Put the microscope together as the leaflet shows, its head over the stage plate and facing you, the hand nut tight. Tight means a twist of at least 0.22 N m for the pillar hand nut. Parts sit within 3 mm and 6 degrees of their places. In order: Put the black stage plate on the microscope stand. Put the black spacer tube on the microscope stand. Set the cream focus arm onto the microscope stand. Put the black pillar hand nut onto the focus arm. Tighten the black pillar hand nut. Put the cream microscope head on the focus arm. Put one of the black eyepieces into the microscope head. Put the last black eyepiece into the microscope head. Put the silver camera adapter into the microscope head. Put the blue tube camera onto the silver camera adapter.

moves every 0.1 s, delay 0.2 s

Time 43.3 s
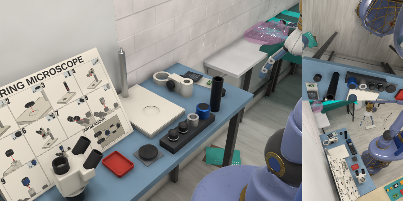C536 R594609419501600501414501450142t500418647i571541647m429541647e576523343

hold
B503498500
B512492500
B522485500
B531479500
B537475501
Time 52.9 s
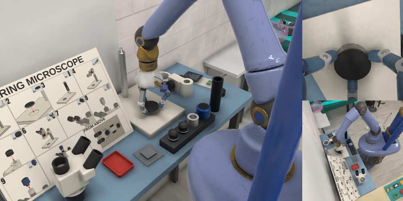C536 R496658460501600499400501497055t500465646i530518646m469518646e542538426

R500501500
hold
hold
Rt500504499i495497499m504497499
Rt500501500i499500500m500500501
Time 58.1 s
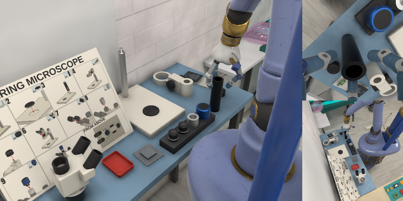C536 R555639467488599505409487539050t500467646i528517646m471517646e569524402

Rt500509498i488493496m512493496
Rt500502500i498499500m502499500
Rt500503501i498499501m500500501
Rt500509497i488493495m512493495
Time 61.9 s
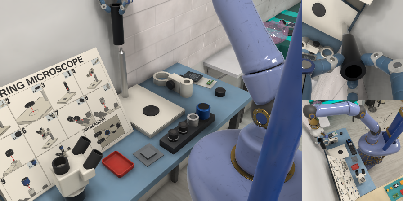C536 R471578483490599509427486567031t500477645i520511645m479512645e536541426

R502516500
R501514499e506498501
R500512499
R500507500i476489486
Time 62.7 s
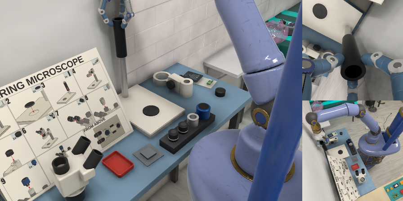C536 R472590483493599507427490567031t500477645i520512645m479512645e538541427

hold
R500498500
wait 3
R501510500
R501522500
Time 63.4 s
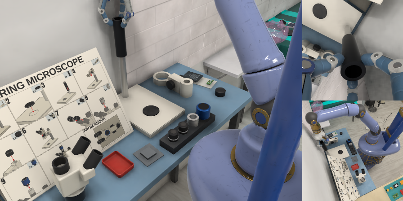C536 R472590483493599507427490567031t500477645i520512645m479512645e537541427

R500533500
R500541500
R501546500
R501547500
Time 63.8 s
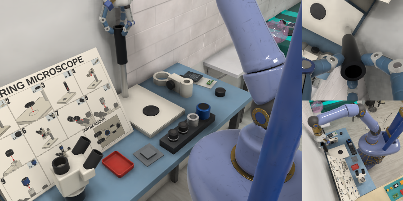C536 R472601483493599507427490567031t500477645i520512645m479512645e539540427

R500545500m525488486
R500543500
R500535500
R500525500
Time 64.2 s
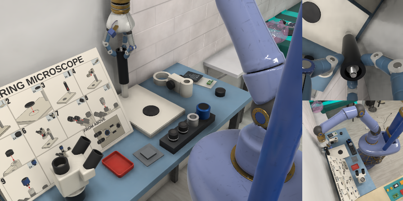C536 R472622483493599507427490567031t500477645i520512645m479511645e538542429

R500517500
R500511500
R500505500
hold
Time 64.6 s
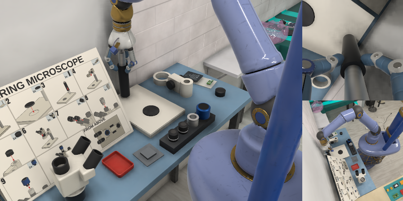C536 R472633483493599507427490567031t500476645i520512645m479511645e536544431

hold
Rt500509496i487494494m513494494
Rt500501500i499500500m501500500
Rt500499500i501500500m499500500
Rt500499500i501501500m499501500
Rt500498500i501501500m499501500
Rt500498500i502501500m498501500
Rt500490500i508505500m492505500
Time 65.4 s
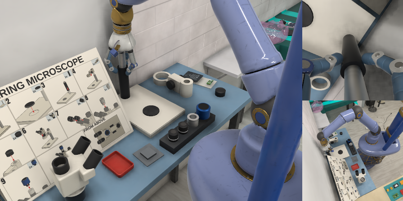C536 R472634483493599507427490567036t500474646i522513645m477513646e536544431

Rt500485501i513508501m487508501
Rt500482501i516509501m484509501
Rt500485501i515509501m486509501
Rt500490500m490506500
Rm495503500
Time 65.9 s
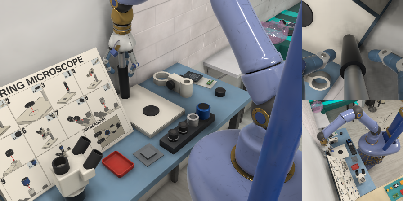C536 R472634483493599507427490567070t500456647i536521647m463521647e536544431

hold
hold
R501494500i501500500
R501483500
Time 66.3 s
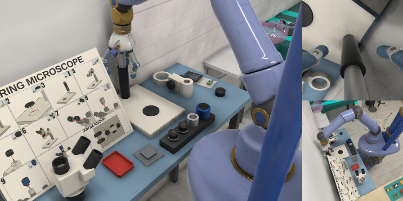C536 R472634483493599507427490567085t500449647i543525647m456525647e536544431

R500471500
R499462500
R500458500
R500459500
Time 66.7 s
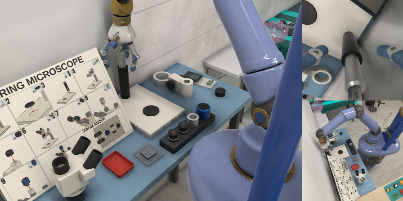C536 R472624483492599507427490567085t500449647i544525647m456525647e538543429

R506466502499503500500
R517475506499507500500
R531487510498514500500
R542500513497521500500
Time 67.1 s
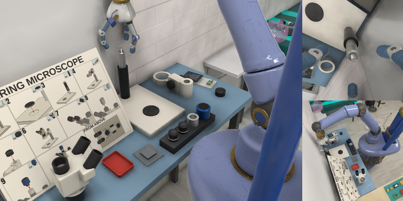C536 R474608484492599507429490570086t500449647i544525647m456525647e539540426

R547512516496525499500
R546521517496526499500
R543528517497527499500
R540532515497527498500
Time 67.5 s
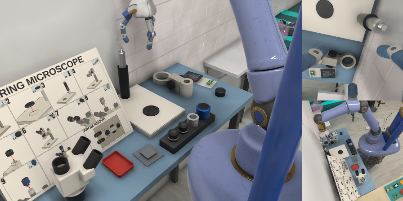C536 R495611491494600504460494591086t500449647i544525647m456525647e548536425

R537536514497527498500
R535539514498527498500
R532542513498526498500e504509516
R528543512499525498500
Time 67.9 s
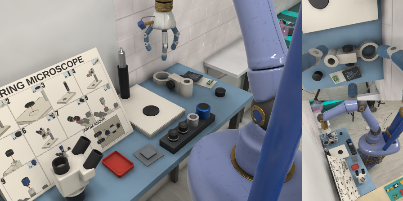C536 R512627498498600501500499600086t500449647i544525647m456525647e550538430

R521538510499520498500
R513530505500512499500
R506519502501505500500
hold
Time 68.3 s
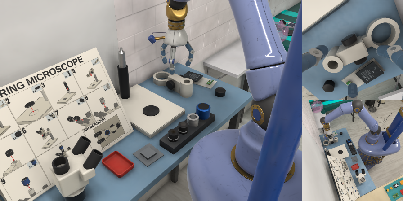C536 R521644502500600499530501596086t500449647i544525647m456525647e550543437

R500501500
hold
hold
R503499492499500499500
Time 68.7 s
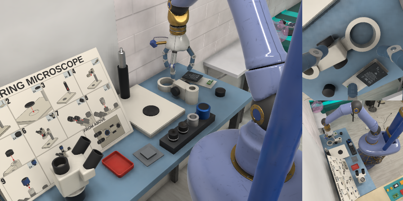C536 R522646503500600500531500595086t500449647i544525647m456525647e550543437

R507499482
R510505474
R512513471
R508519481500500500500
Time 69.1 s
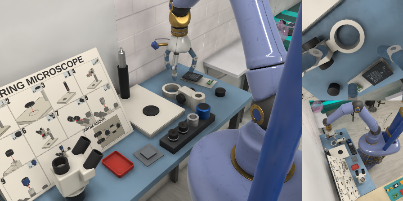C536 R524646497501600500531500595086t500449647i544525647m456525647e550541435

R503521493
R500520499
R500517500
R502513500
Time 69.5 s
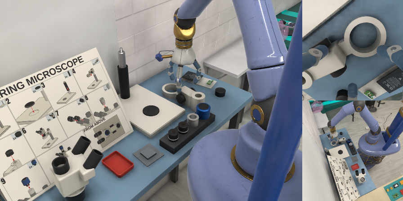C536 R526654491500600500531500595086t500448647i544525647m456525647e551540433

R502512500
hold
Rt500501502
R502509499
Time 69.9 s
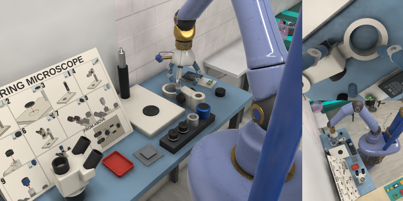C536 R526655491499600496531504595086t500449645i544525647m456525647e551541435

R502501499
R502491499t500501502
R503476495504499498500
R504467490504499499500
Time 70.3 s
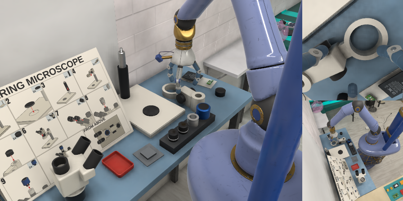C536 R526654490500600497531503595086t500448647i544525647m456525647e552540434

R508477478503499499500t500500499
R511493471503500499500
R508506477
R505512486501500499500
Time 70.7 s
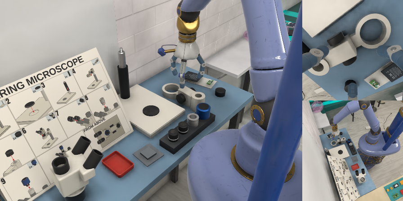C536 R530645482501600503531497595085t500450647i544525647m456525647e555532422

R502509494
R501503498
hold
R500500501
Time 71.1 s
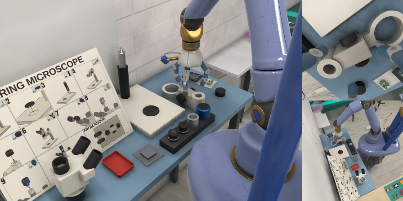C536 R531648478501600504531496595085t500449647i544525647m456525647e555532421

R500502501
R499511501498501501500
R498519501496501502500
R498522501
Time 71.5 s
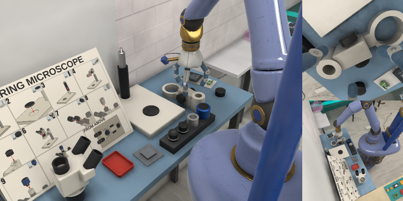C536 R531649479501600503531497595085t500449647i544525647m456525647e555532421

R499519500
R500510499500500500500
hold
R500500500
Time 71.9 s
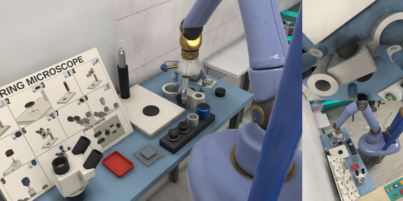C536 R531658479500600500532500595085t500449647i544525647m456525647e553536428

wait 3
Rt500506500i495497500m505497500
Rt500511500i490495500m510495500
Rt500512500i490494500m510494500
Rt500512500i489494500m511494500
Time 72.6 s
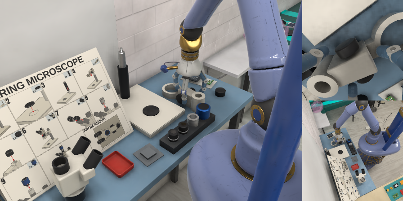C536 R531658479500600500532500595080t500453647i542524647m459524647e553536428

Rt500512500i489494500m511494500
Rt500512500i500500499m511494500
Rt500511496i483490494m515492494
Rt500522489i465480482m529485484
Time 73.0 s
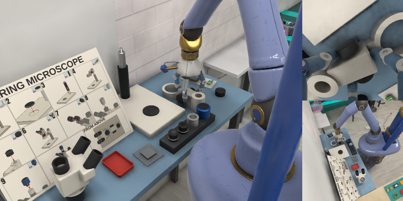C536 R531658479500600500531500595055t500467648i534520648m470516647e553536428

Rt500530483i454473470m537481474
Rm536484477
Rt500528486m537485477
Rt500527486m537486477
Ri456473472
